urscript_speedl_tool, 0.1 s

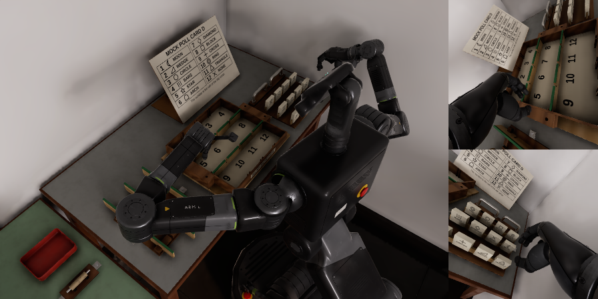R 436 990 1262, -20 97 15, -77 -25 59, 30, tips 15 24 124, 24 70 125, 6 69 125, -10 40 66, -22 39 60. L -63 1000 818, -1 100 0, 7 0 -100, 24, tips 15 -27 124, 24 -67 126, 6 -66 126, -10 -40 66, -21 -39 60. Base. Camera 1150, 0 77 64, 100 -1 0

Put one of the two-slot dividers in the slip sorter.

speedl(in_tool([0.000, 0.000, 0.000, 0.00, 0.00, 0.00]), a=5) # right
rq_move(175) # right
set_thumb([0.000, 0.000, 0.000]) # right
set_index([0.000, 0.000, 0.000]) # right
set_middle([0.000, 0.000, 0.000]) # right
set_ring([0.000, 0.000, 0.000]) # right
set_little([0.000, 0.000, 0.000]) # right
speedl(in_tool([-0.103, 0.095, -0.002, 0.01, -0.02, 0.72]), a=5) # left
rq_move(191) # left
set_thumb([0.000, 0.000, 0.000]) # left
set_index([0.000, 0.000, 0.000]) # left
set_middle([0.000, 0.000, 0.000]) # left
set_ring([0.000, 0.000, 0.000]) # left
set_little([0.000, 0.000, 0.000]) # left
set_base([0.000, 0.000, 0.00])
